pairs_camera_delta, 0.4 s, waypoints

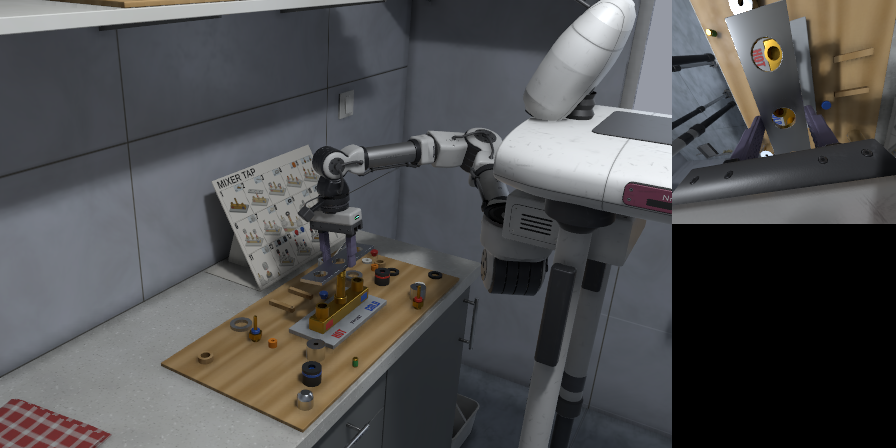R 7 79 1469, 8 94 33, -84 -11 53, 56. Base. Camera 801, 3 -92 -39

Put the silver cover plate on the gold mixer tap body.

position x=+4 y=+45 z=+13 rotation rx=-0.7 ry=+0.4 rz=-0.7 grip=-10
